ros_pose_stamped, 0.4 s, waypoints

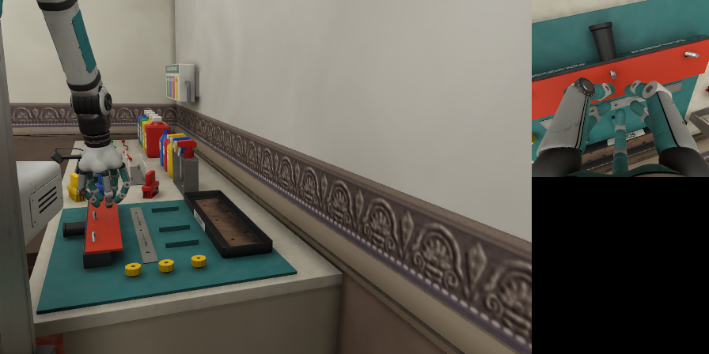R 561 -91 102, 20 -4 -98, 58 -80 15, 34, tips 0 -27 146, 23 -7 147, 14 19 146, -14 19 146, -23 -7 146. Camera -502 -309 411, 96 -17 -23, -17 -99 3
pose: {position: {x: 0.5608, y: -0.0910, z: 0.1019}, orientation: {x: 0.944, y: 0.314, z: 0.090, w: 0.052}}
gripper: {position: 0.0337}
thumb: {thumb_x: 0.0000, thumb_y: -0.0267, thumb_z: 0.1465}
index: {index_x: 0.0226, index_y: -0.0071, index_z: 0.1471}
middle: {middle_x: 0.0143, middle_y: 0.0194, middle_z: 0.1464}
ring: {ring_x: -0.0139, ring_y: 0.0191, ring_z: 0.1464}
little: {little_x: -0.0226, little_y: -0.0070, little_z: 0.1465}

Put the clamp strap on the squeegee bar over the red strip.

pose: {position: {x: 0.5826, y: -0.1213, z: 0.1034}, orientation: {x: 0.839, y: 0.528, z: 0.093, w: 0.096}}
gripper: {position: 0.0301}
thumb: {thumb_x: 0.0000, thumb_y: -0.0236, thumb_z: 0.1461}
index: {index_x: 0.0215, index_y: -0.0071, index_z: 0.1461}
middle: {middle_x: 0.0137, middle_y: 0.0179, middle_z: 0.1467}
ring: {ring_x: -0.0135, ring_y: 0.0186, ring_z: 0.1472}
little: {little_x: -0.0213, little_y: -0.0069, little_z: 0.1464}
